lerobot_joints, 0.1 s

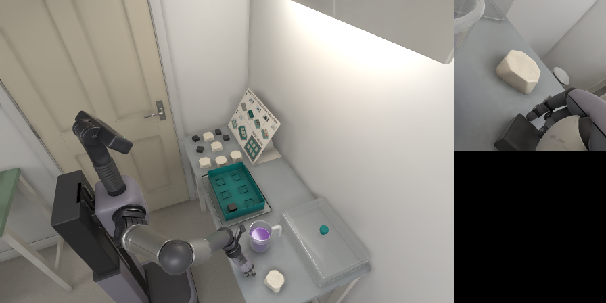R joints 141 50 9 119 61 62 -36, 456 -334 21, 16 5 -99, 30 -96 0, 34, tips 12 7 105, 13 72 105, 5 36 62, -8 34 55. Torso joints 748. Base. Camera 247 -737 1099, 24 69 -68, 94 -35 -3
{"j1.pos": 140.8, "j2.pos": 49.9, "j3.pos": 8.9, "j4.pos": 119.2, "j5.pos": 60.8, "j6.pos": 61.7, "j7.pos": -36.0, "grip.pos": 43, "thumb_x.pos": 12.2, "thumb_y.pos": 6.9, "thumb_z.pos": 104.6, "index_x.pos": 12.8, "index_y.pos": 71.6, "index_z.pos": 105.4, "middle_x.pos": 5.3, "middle_y.pos": 36.2, "middle_z.pos": 62.3, "ring_x.pos": -8.2, "ring_y.pos": 33.6, "ring_z.pos": 55.2, "t1.pos": 748.1, "forward.pos": 0.0, "left.pos": 0.0, "turn_left.pos": 0.0}

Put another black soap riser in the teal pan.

{"j1.pos": 140.8, "j2.pos": 50.0, "j3.pos": 8.9, "j4.pos": 119.3, "j5.pos": 60.7, "j6.pos": 61.6, "j7.pos": -36.0, "grip.pos": 37, "thumb_x.pos": 13.2, "thumb_y.pos": 11.9, "thumb_z.pos": 104.5, "index_x.pos": 12.8, "index_y.pos": 66.6, "index_z.pos": 105.4, "middle_x.pos": 5.3, "middle_y.pos": 36.2, "middle_z.pos": 62.4, "ring_x.pos": -8.2, "ring_y.pos": 33.6, "ring_z.pos": 55.3, "t1.pos": 748.0, "forward.pos": -0.1, "left.pos": 0.1, "turn_left.pos": 0.0}
